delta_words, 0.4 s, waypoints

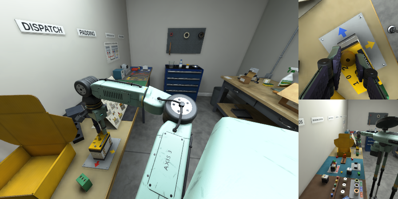R -244 402 380, 1 100 0, 80 0 -60, 24. Base. Camera 525, 0 50 87, 100 0 0

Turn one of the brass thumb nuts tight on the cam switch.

R left 1 away 1 ccw 28 open 15 B500500500
